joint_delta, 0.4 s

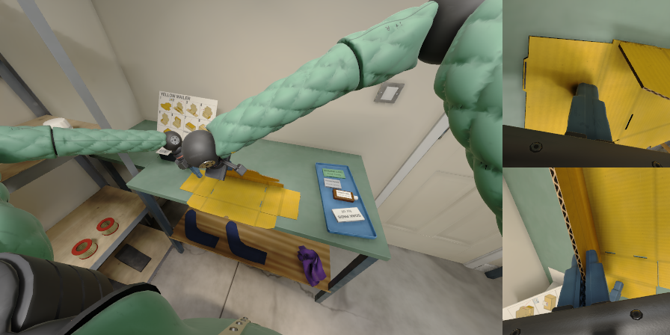R joints 115 -2 -108 121 -111 83 37, 539 234 1054, 62 0 -78, -78 0 -62, 2. L joints 100 77 -122 109 113 -56 18, 638 456 855, 0 -47 -88, -1 -88 47, 0. Torso joints 679. Base. Head 17 41. Camera 139 31 1445, 71 22 -67, 29 -96 0

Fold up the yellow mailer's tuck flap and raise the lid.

R474559542408631457325498 L496497496498496505501500 T499 B500500500
